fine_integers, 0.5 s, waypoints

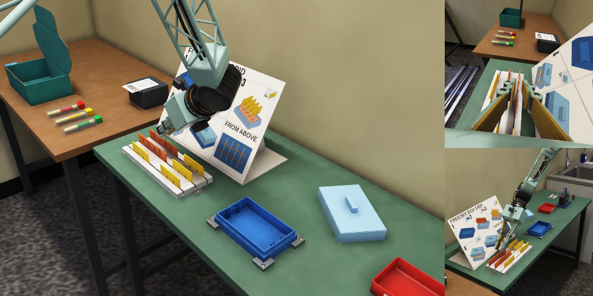R 829 438 91, 0 75 -66, 100 0 0, 18. Base. Camera 295 -467 688, 54 65 -54, 77 -64 0
82886,43782,9094,-17203,-17202,-7750,1786,0,0,0

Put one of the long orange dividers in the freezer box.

82973,45784,5894,-17207,-17196,-7760,1782,-1,2,0
